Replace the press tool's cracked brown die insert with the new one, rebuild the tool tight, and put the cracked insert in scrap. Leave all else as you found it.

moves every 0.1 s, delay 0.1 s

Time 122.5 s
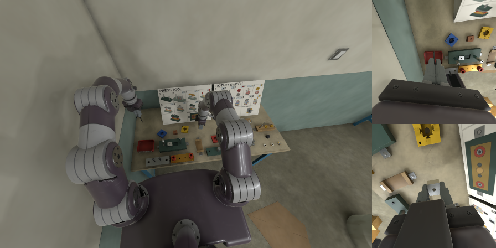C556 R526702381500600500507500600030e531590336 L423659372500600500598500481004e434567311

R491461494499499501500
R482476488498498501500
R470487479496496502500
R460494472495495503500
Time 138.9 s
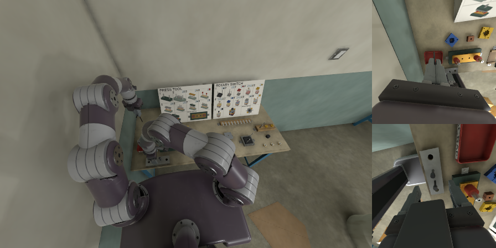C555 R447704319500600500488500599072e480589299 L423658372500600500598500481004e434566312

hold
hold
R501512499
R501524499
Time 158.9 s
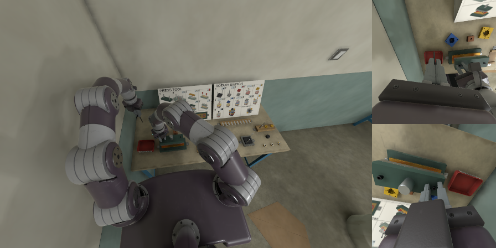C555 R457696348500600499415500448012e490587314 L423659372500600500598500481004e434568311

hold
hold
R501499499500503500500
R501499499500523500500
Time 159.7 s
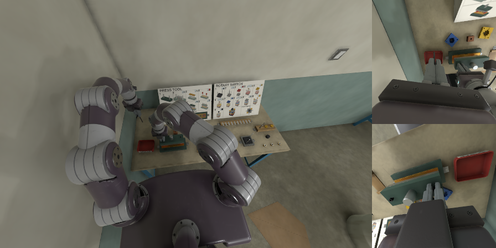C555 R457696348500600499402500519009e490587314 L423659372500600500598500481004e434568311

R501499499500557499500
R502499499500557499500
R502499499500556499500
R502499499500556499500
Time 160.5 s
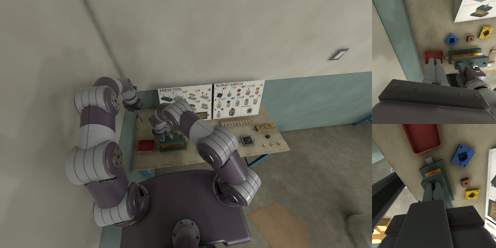C555 R457696348500600500528500596009e490587314 L423659372500600500598500481004e434568311

R502499499500557499500
R502499499500556500500
R502499499500556500500
R501499499500557500500
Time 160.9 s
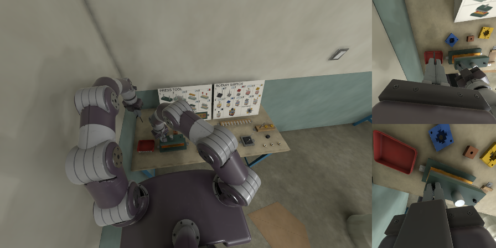C555 R457696348500600500590500544009e490587314 L423659372500600500598500481004e434568311

R501499499500557500500
R501499499500556500500
R501499499500557500500
R501499499500556500500
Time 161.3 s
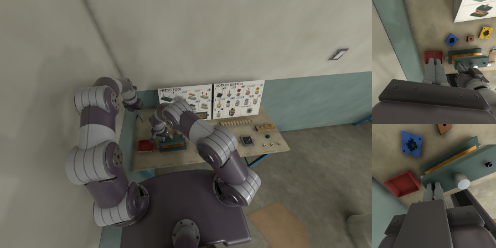C555 R457696348500600500593500463009e490587314 L423659372500600500598500481004e434568311

R501499499500557500500
R501499499500556500500
R501499499500557500500
R501499499500557499500
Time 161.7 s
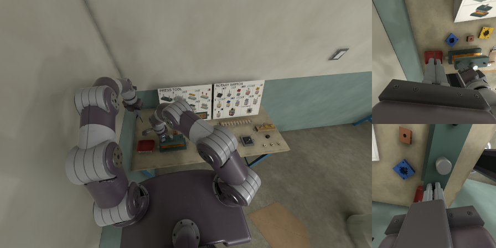C555 R457696348500600500535500406009e490587314 L423659372500600500598500481004e434568311

R501499499500556499500
R501499499500557500500
R501499499500552500500
R501499499500533500500
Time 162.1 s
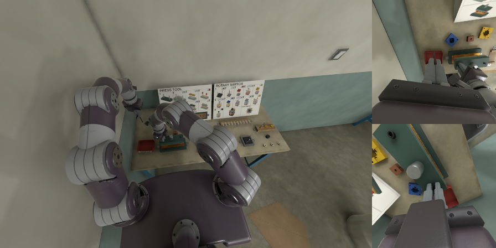C555 R457696348500600500456500410009e490587314 L423659372500600500598500481004e434568311

R501499499500513500510
hold
hold
hold
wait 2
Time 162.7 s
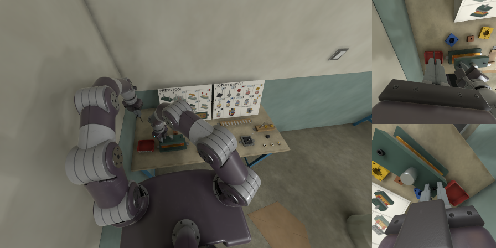C555 R457696348500600500446500416019e490587314 L423659372500600500598500481004e434568311

R501499499500476501500
R501499499500453501500
R501499499500444501500
R501499499500444500500
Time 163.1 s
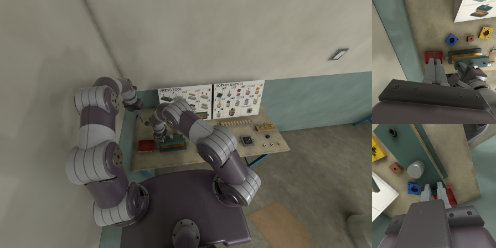C555 R457696348500600499497499400019e490587314 L423659372500600500598500481004e434568311

R502499499500444500500
R501499499500443501500
R501499499500444501500
R501499500500444501500
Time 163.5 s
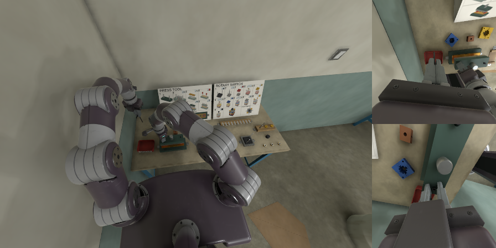C555 R457696348500600500572500430019e490587314 L423659372500600500598500481004e434568311

R501499499500443501500
R502499499500443500500
R502499499500444500500
R501499499500444500500
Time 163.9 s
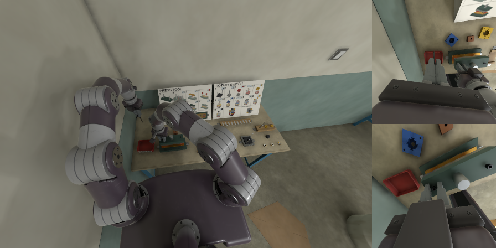C555 R457696348500600500600500507019e490587314 L423659372500600500598500481004e434568311

R501499499500444500500
R501499499500443501500
R501499499499443501500
R501499499500444500500
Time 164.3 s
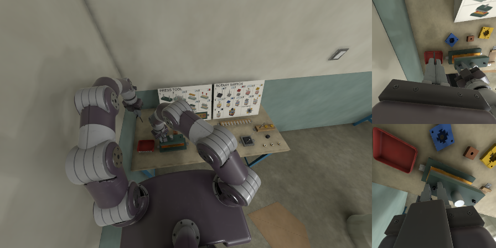C555 R457696348500600499554501584019e490587315 L423659372500600500598500481004e434568311

R501499500500444500500
R501499499500443501500
R501499499500443501500
R501499499500444500500
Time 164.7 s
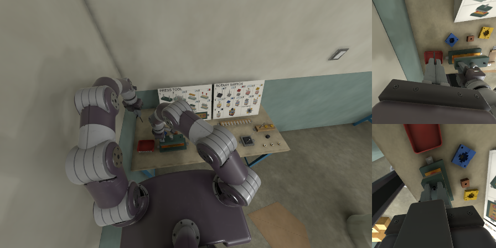C555 R457696348500600499484501599019e490587315 L423659372500600500598500481004e434568311

R501499499500443500500
R501499499500444501500
R502499499500443501500
R502499500500444501500
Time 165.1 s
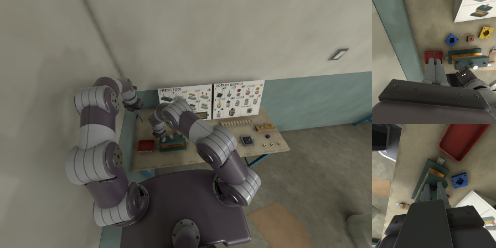C555 R457696348501600499416501555019e490587314 L423659372500600500598500481004e434568311

R501499500500444501500
R501499499500444501500
R501499499500443501500
R501499499500447501500
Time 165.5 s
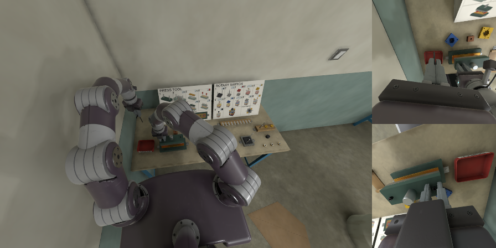C555 R457696348500600500403500475019e490587314 L423659372500600500598500481004e434568311

R501499499500466501500
R501499499
hold
R501499499501500500481
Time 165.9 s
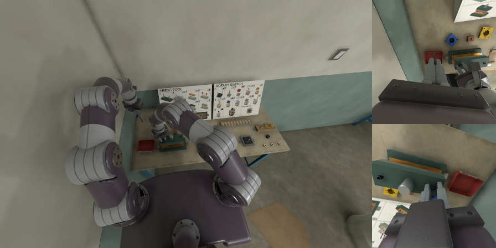C555 R457696348500600499415500448019e490587315 L423659372500600500598500481004e434568311

hold
R501499499500500500500
hold
R501499499500504500500
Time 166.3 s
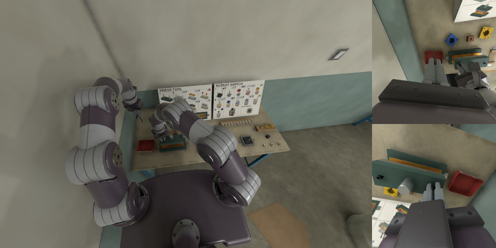C555 R457696348500600500415500448009e490587314 L423659372500600500598500481004e434568311

R501499499500523500500
R501499499500544500500
R501499499500555499500
R502499499500556499500
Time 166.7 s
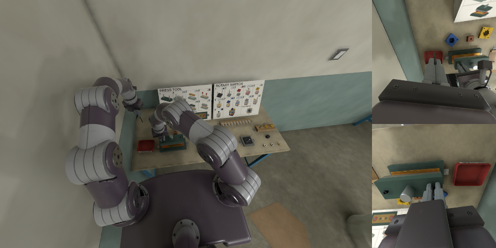C555 R457696348500600500400500498009e490587314 L423659372500600500598500481004e434568311

R502499499500556500500
R502499499500557500500
R502499499500557499500
R502499499500557499500
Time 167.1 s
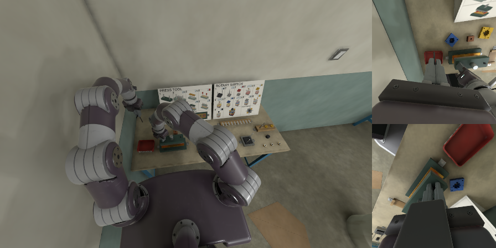C555 R457696348500600500432500573009e490586315 L423659372500600500598500481004e434568311

R502499499500556499500
R502499499500556499500
R501499499500556499500
R501499499500556499500
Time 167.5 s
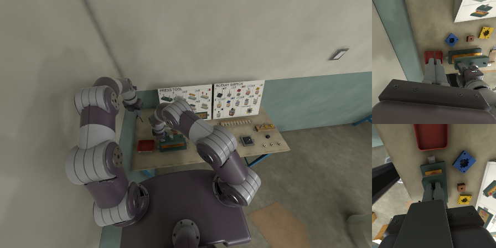C555 R457696348501600500507500600009e490587315 L423659372500600500598500481004e434568311

R501499499500557500500
R501499499500557500500
R501499499500556500500e502503499
R501499499500557500500
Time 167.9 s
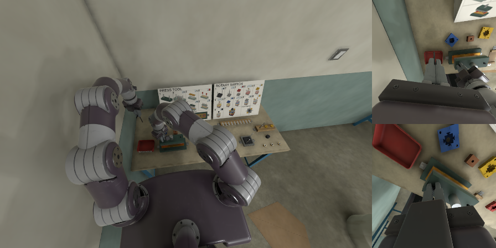C555 R457695348500600499579500562009e490586314 L423658372500600500598500481004e434567311

R502499499500557500500
R501499499500557499500
R501499499500556499500
R501499499500556500500
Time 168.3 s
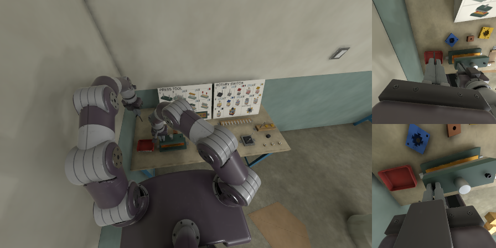C555 R457694348500600499596499473009e490586314 L423657372500600500598500481004e434567311

R501498499501556500500
R501498499501557500500
R501498499500556500500
R501498499500556500500
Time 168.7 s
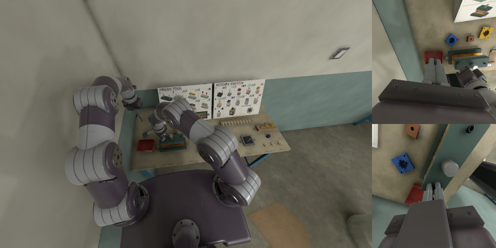C555 R457694348500600499545499411009e490585314 L423657372500600500598500481004e434567310

R501498499500557500500
R501498499500557499500
R501498499500556499500
R501498499501552500500
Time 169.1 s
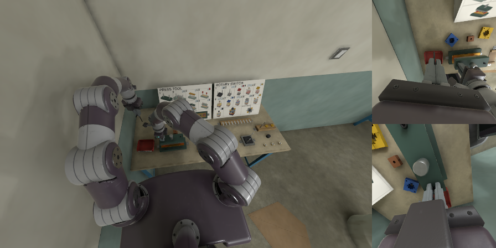C555 R457694348500600499473499404009e490585314 L423657372500600500598500481004e434567310

R501498499501533500500
R501498499500513500510
R501498499500502500509
R502499499
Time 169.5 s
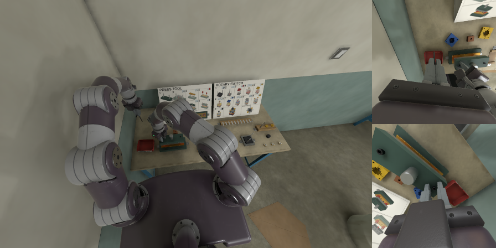C555 R457694348500600500446500416018e490585314 L423657372500600500598500481004e434567311

hold
hold
hold
R501499499500477500500
R501499499500454500500
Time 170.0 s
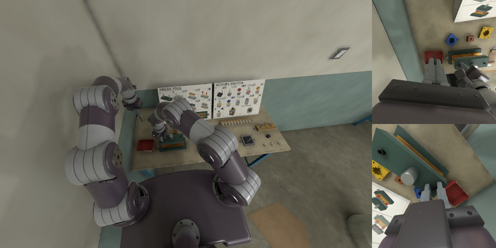C555 R457694348500600500457500410018e490585314 L423657372500600500598500481004e434567311

R501499499500444500500
R501499499500443500500
R501499499500443501500
R501499499500443501500
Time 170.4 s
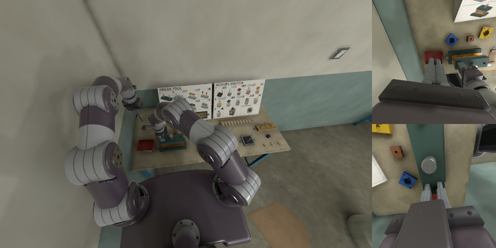C555 R457694348500600500537500407018e490585314 L423657372500600500598500481004e434567311

R501499499500443500500
R501499499500444500500
R501499499500444500500
R502499499500443500500
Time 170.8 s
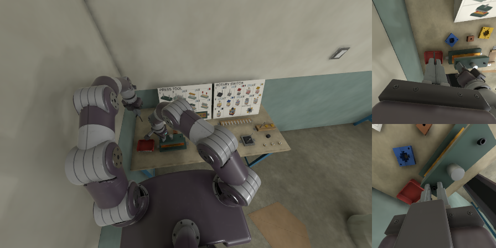C555 R457694348500600500594500465018e490585314 L423657372500600500598500481004e434567311

R501499499500443500500
R501499500499443500500
R501499499499443500500
R501499499500444501500
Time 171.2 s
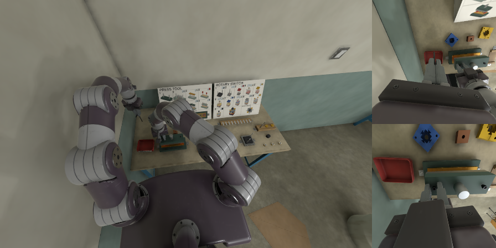C555 R457694348500600500588500547018e490585314 L423657372500600500598500481004e434567311

R501499499500444501500
R502499499500444500500
R501499499500444500500
R501499499500444501500
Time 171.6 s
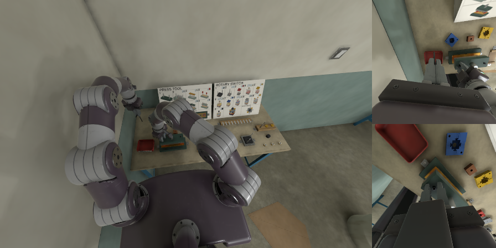C555 R457694348500600500526500597018e490585314 L423657372500600500598500481004e434567311

R501499499500444501500
R502500499501443500500
R501499499501443500500
R501499499500444501500
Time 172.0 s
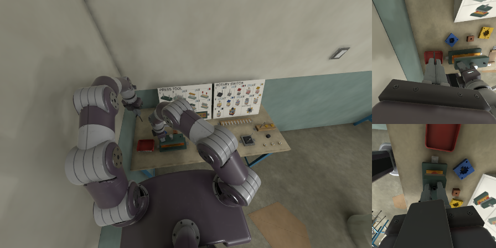C555 R457694348500600500446500584018e490585314 L423657372500600500598500481004e434567311

R501499500500444501500
R501499500500444500500
R501499499500443500500
R501499499500443501500
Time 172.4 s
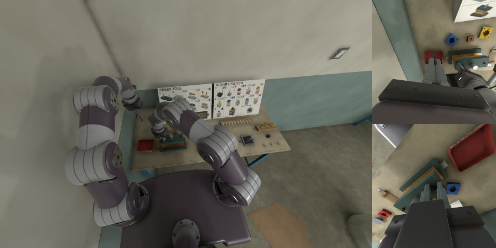C555 R457694348500600500401500517018e490585314 L423657372500600500598500481004e434567311

R501499499500443501500
R501499499500447501500
R501499499500467500500
R502499499501488500500
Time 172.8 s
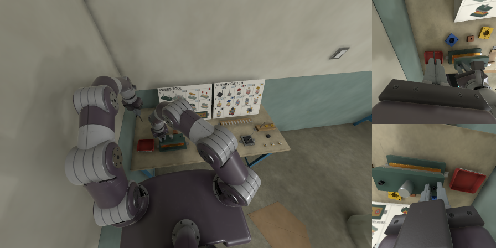C555 R457694348500600499414500449018e490585314 L423657372500600500598500481004e434567311

R501499499
R501499499500500501482
hold
hold
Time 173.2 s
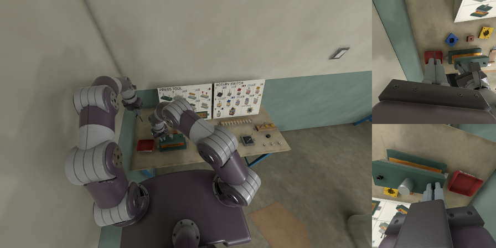C555 R457694348500600500415500448009e490585314 L423657372500600500598500481004e434567311

hold
R501499499500504500500
R501499499500523500500
R501499499500544499500
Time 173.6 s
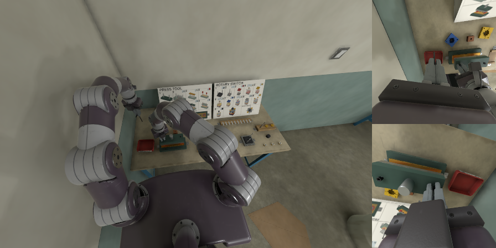C555 R457694348500600500408500460009e490585314 L423657372500600500598500481004e434567311

R501499499500555499500
R501499499500557500500
R501499499500556500500
R501499499500556500500
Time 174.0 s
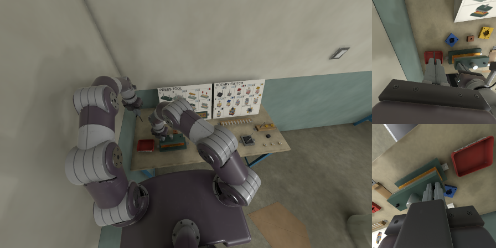C555 R457694348500600500408500539009e490585314 L423657372500600500598500481004e434567311

R501499499500557499500
R502499499500557499500
R502499499500557500500
R502499499500556500500
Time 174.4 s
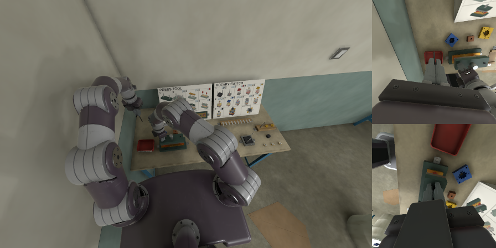C555 R457694348500600500467500594009e490585314 L423657372500600500598500481004e434567311

R502499499500556500500
R502499499500556500500
R501499499500556500500
R501499499500557499500
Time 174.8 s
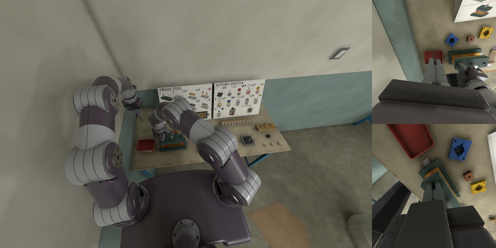C555 R457694348500600500548500588009e490585314 L423657372500600500598500481004e434567311

R502499499499556500500
R502499499500557500500
R502499499500556500500
R501499499500556500500
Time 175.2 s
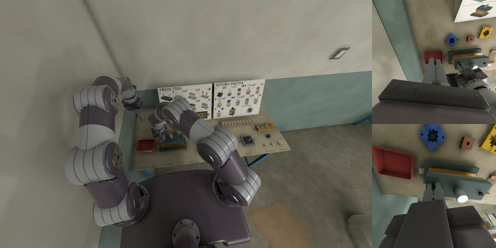C555 R457694348500600500599500514009e490585314 L423657372500600500598500481004e434567311

R501499499500557500500
R501499499500557500500
R501499499500556500500
R501499499500556500500
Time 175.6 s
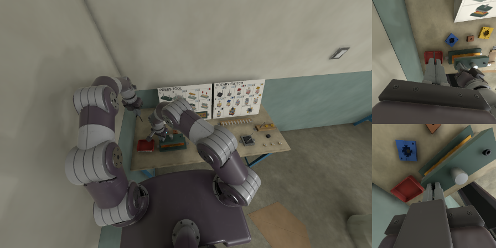C555 R457694348500600500577500436009e490585314 L423657372500600500598500481004e434567311

R501498499500556500500
R501498499500557500500
R501498499500556500500
R501498499500556499500
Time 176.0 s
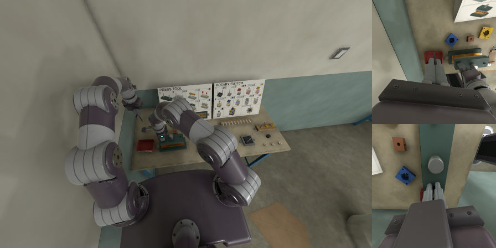C555 R457694348500600500504500400009e490585314 L423657372500600500598500481004e434567310

R501498499500557499500
R501498499500553500500
R501498499501534500500
R501498499500512500510
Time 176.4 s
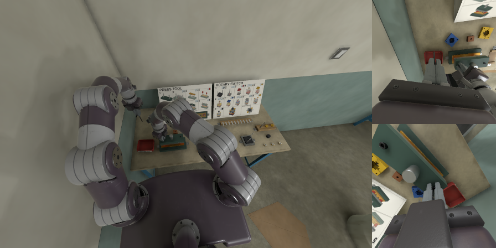C555 R457694348500600500447500415009e490585314 L423657372500600500598500481004e434567310

hold
hold
hold
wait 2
R501500499501477500500
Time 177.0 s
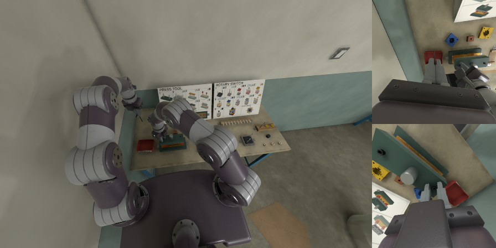C555 R457694348500600499446499416019e490585314 L423657372500600500598500481004e434567311

R501499499501454501500
R501499499500444501500
R502499499500444500500
R502499499500443500500
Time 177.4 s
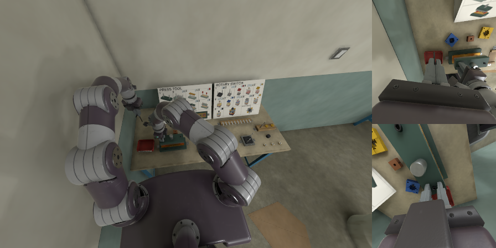C555 R457694348500600500506500400019e490585314 L423657372500600500598500481004e434567311

R501499499499443501500
R501499499499443501500
R501499499500443501500
R501499499500444501500
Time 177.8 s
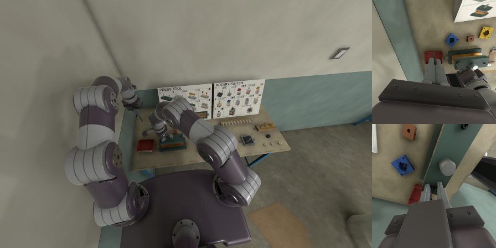C555 R457694348500600499578500438019e490585314 L423657372500600500598500481004e434567311

R501499499500444500500
R501499499500443500500
R501499499500443501500
R502499499500443501500
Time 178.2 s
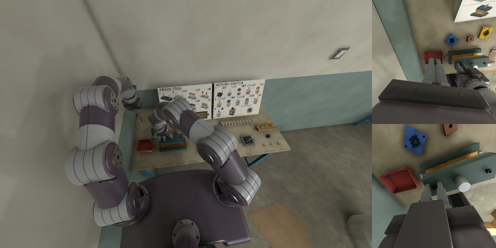C555 R457694348500600499599500516019e490585314 L423657372500600500598500481004e434567311

R502499500500444501500
R501499500500443500500
R501499499500443500500
R501499498500444501500
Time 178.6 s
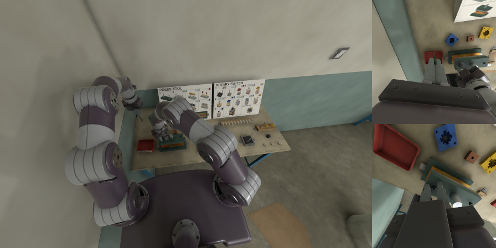C555 R457694348500600499555501584019e490585314 L423657372500600500598500481004e434567311

R501499499500443501500
R501499499500443501500
R501499499500444501500
R502500499501443501500
